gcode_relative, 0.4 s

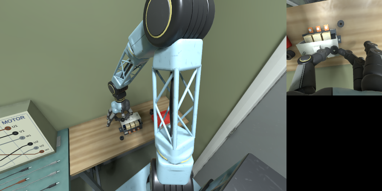R 521 -46 971, 1 2 -100, 38 93 2, 22, tips 0 -24 175, 30 99 175, 0 21 177, -30 96 175. Camera 9 153 1648, 61 -44 -66, -59 -81 0

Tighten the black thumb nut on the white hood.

G91 G1 X0.3 Y0.1 Z0.0 A0.0 B-0.2 C-38.2 S6.6
M100 (thumb) 0.0 -1.0 0.0
M100 (index) 0.0 -1.6 -0.2
M100 (middle) 0.0 1.0 1.1
